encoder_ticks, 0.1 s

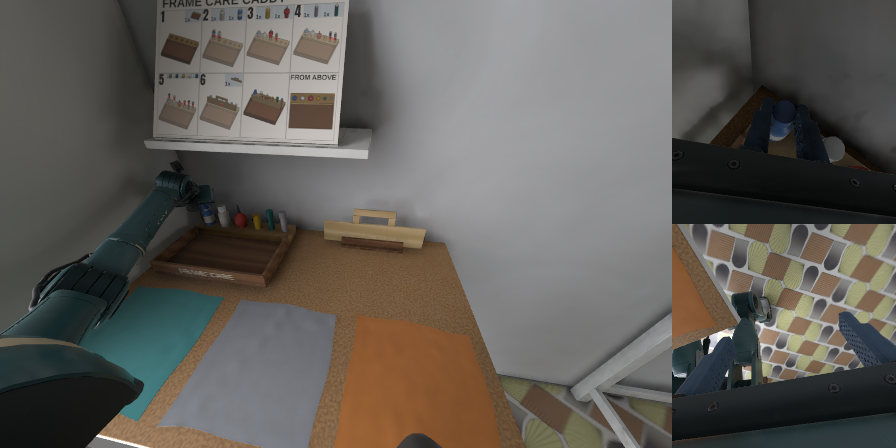R joints 97 96 -75 138 -73 105 -136, 255 -352 180, 0 1 -100, 0 -100 -1, 110. L joints 50 52 -18 55 -149 56 20, 619 666 117, 63 44 -64, 57 -82 -1, 23. Torso joints 326. Base. Head 18 33. Camera 114 27 474, 80 26 -55, 31 -95 0
3153,3144,1194,3619,1214,3242,501,110,2619,2638,1846,2671,358,2688,2271,23,326,0,0,2048,2253,2424

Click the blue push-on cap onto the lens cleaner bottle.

3153,3144,1194,3619,1214,3242,501,110,2613,2636,1846,2669,358,2681,2274,0,326,0,0,2048,2252,2425
